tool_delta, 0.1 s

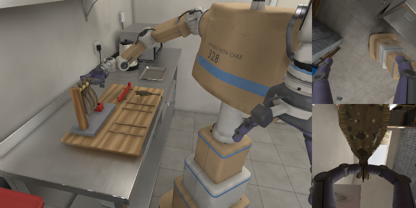R -304 385 762, -22 0 -98, 98 0 -22, 10, tips 0 -14 130, 0 12 130. L 202 263 222, 0 100 0, -45 0 89, 126, tips 0 75 146, 0 -74 147. Base. Camera 1531, 0 54 84, 100 -1 0

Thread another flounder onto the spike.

R501500504500500500497t500501500i500499500 L500500500500500500500 B500500500
